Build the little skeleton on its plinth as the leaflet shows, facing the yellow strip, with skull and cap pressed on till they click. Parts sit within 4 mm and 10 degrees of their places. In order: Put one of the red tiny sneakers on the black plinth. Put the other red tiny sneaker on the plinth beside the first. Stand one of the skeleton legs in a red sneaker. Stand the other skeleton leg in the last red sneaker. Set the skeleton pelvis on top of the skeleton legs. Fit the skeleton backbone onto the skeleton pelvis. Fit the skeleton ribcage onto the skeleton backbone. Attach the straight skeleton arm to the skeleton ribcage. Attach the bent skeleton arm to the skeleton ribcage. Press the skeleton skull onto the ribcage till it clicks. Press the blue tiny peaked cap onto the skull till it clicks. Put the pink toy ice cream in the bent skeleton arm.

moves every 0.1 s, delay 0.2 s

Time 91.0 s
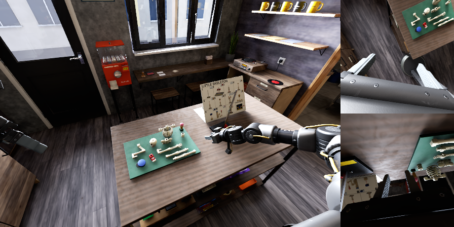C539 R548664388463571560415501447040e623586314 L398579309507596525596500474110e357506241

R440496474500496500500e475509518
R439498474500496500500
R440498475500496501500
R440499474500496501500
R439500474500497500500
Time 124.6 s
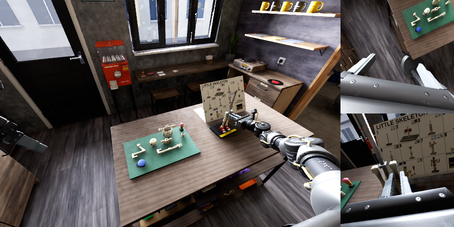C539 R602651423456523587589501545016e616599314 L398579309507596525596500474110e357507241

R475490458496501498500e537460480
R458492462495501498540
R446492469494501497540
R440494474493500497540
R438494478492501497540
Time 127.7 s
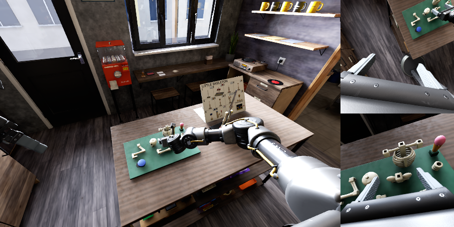C539 R491674394475565572594500533097e569598336 L398579309507596525596500474110e357507241

R499511503
R500507502
R500503501
hold
R500500500
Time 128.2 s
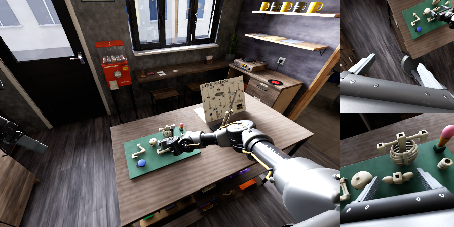C539 R491679396475564572594500533097e566601335 L398579309507596525596500474110e357507241

hold
R501500500500501500460
R501500500500501500460
R500500500501501500460
R500500500501500500460
R500499499500500500460
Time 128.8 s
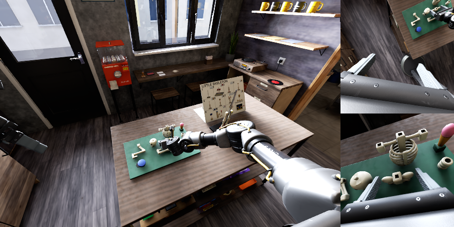C539 R491679396476564573595500532078e565601335 L398579309507596525596500474110e357507241

R500493500500500500490
R500485500500500500490
R500480500500500500490
R500478500e506488505
R500481500
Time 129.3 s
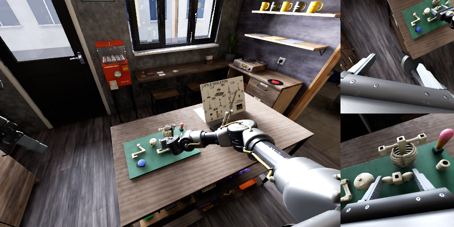C539 R491673396476564573595500532077e567599336 L398579309507596525596500474110e357507241

R500487501
R500494500
R500498500
hold
hold
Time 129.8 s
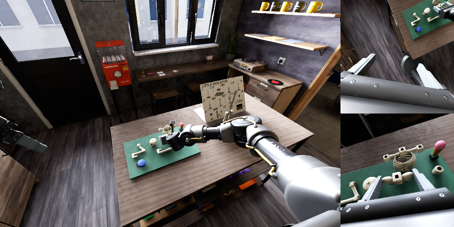C539 R491668396476564573595500532077e569596337 L398579309507596525596500474110e357507241

R503492500
R507482502
R517465506500499500500e523480504
R527453509e533472504
R535445511499498500500e539467502
R540446512499498500500e541466499
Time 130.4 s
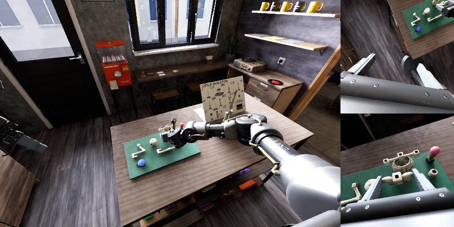C539 R497656398475564573594500533077e578589338 L398579309507596525596500474110e357507241

R544447514500498500500e542466495
R545449514500498500500e541466492
R547450514500498500500
R549452515500498500500
R549454515500498500500
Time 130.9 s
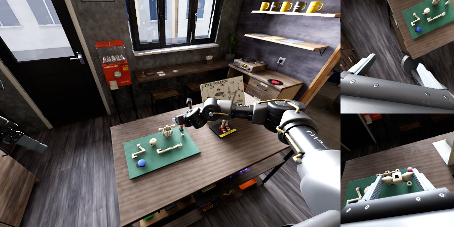C539 R517632404472564572593500536077e599572335 L398579309507596525596500474110e357507241

R550455515500497500500
R551457516e532476482
R553458517500498500500e528477481
R553461516500498500500e525481482
R554463516500498500500e521485481
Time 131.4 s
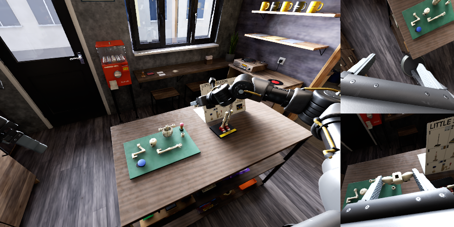C539 R545606413469564570591500540077e616560325 L398579309507596525596500474110e357506241

R556464517500498500500e516486486
R558468517500498500500e514488486
R558471518e509488491
R558478518501499500500e504490496
R552489516e502492497
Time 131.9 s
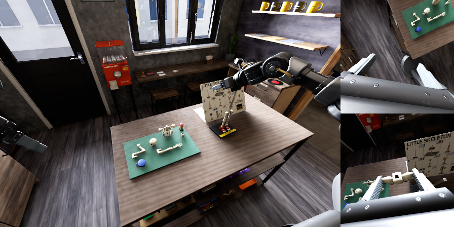C539 R571590420466564569590500544077e624553318 L398579309507596525596500474110e357506241

R543501513e499498501
R529511509e500504500
R518516506
R509518503
R504514501500500500500
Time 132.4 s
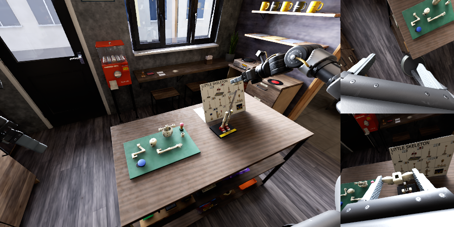C539 R594590427466564569590500545077e625552318 L398578309507596525596500474110e357506241

R501511499
R500506500
R499503500
hold
hold
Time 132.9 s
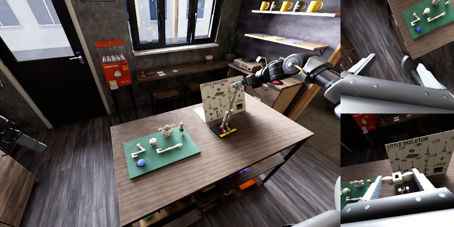C539 R595595427466564569590500545077e625554318 L398578309507596525596500474110e357506241

hold
R500500499
R500501498499499499500
R500502498498499499500
R499502499
R499502500
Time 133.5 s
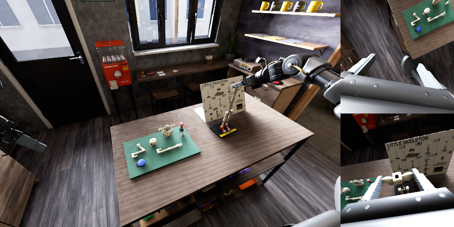C539 R595595427465565568589500545077e624554318 L398578309507596525596500474110e357506241

R500503500
hold
R500502499
R500502499
R500503500
